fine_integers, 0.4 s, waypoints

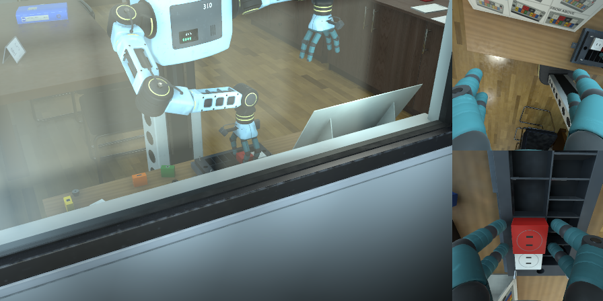R 336 23 57, -1 1 -100, -99 16 1, 56, tips 19 -34 130, 19 38 131, -19 37 131, -19 -35 131. L 322 361 337, 0 0 -100, 0 -100 0, 112, tips 19 66 131, 19 -66 131, -19 -66 131, -19 66 131. Base. Camera 1538 -896 966, -71 49 -51, 59 81 -3
33641,2296,5654,20278,-23928,-191,5581,1875,-3445,13049,1857,3756,13120,-1857,3667,13133,-1857,-3467,13084,32207,36093,33712,31389,-15,-14,11170,1857,6609,13105,1857,-6606,13105,-1857,-6606,13105,-1857,6611,13103,0,0,0

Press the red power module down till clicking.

33620,2270,6965,20105,-24106,-42,5711,1874,-3688,13116,1857,3689,13115,-1857,3700,13128,-1857,-3667,13084,32207,36128,33701,31425,-6,-18,11170,1857,6610,13105,1857,-6606,13105,-1857,-6606,13105,-1857,6613,13102,89,18,5
